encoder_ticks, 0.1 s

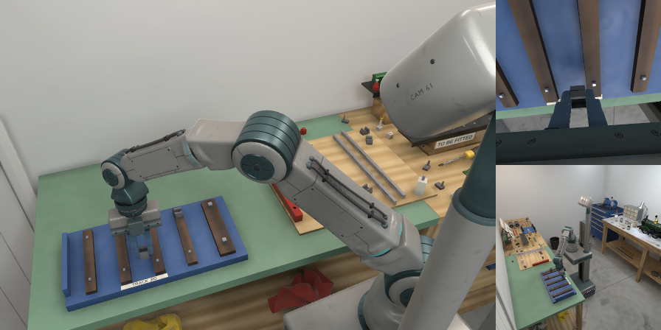R joints -54 44 -10 77 16 66 46, 429 458 80, -17 2 -99, -12 -99 0, 20. Torso joints 508. Camera -251 472 846, 72 -30 -63, -40 -92 -1
1430,2550,1931,2926,2234,2803,2568,20,508

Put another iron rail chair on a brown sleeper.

1412,2606,1942,2827,2228,2841,2584,0,508
